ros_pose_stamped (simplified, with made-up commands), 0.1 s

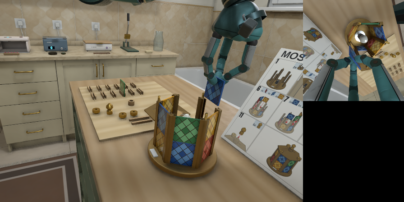R 424 -443 202, -2 12 -99, -6 99 13, 1, tips 0 -7 151, 10 6 152, -6 3 151. Base. Camera -6 -637 324, 68 63 -39, 70 -71 7
pose: {position: {x: 0.4239, y: -0.4426, z: 0.2016}, orientation: {x: 0.029, y: -0.998, z: -0.063, w: 0.007}}
gripper: {position: 0.0007}
thumb: {thumb_x: 0.0000, thumb_y: -0.0072, thumb_z: 0.1514}
index: {index_x: 0.0105, index_y: 0.0060, index_z: 0.1518}
middle: {middle_x: -0.0058, middle_y: 0.0033, middle_z: 0.1513}
base: {forward: 0.0000, left: 0.0000, turn_left: 0.000}

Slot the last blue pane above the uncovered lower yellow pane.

pose: {position: {x: 0.4236, y: -0.4422, z: 0.2011}, orientation: {x: 0.027, y: -0.998, z: -0.056, w: 0.007}}
gripper: {position: 0.0000}
thumb: {thumb_x: 0.0000, thumb_y: 0.0033, thumb_z: 0.1455}
index: {index_x: -0.0057, index_y: -0.0035, index_z: 0.1413}
middle: {middle_x: 0.0086, middle_y: -0.0053, middle_z: 0.1412}
